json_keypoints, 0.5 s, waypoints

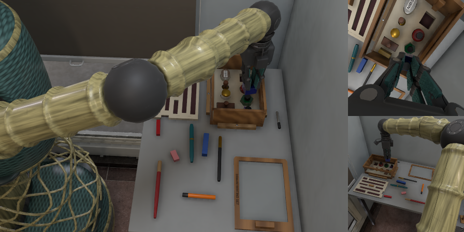R 799 54 142, -1 0 -100, 98 21 -1, 16. Camera 592 -820 1074, -2 62 -78, 100 1 -1
{"arm": {"points": [800.4, 54.4, 262.5, 781.7, 50.0, 142.6, 817.2, 57.6, 142.3]}}

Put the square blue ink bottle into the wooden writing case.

{"arm": {"points": [810.5, 164.8, 230.0, 800.0, 164.9, 110.1, 820.0, 164.3, 110.0]}}
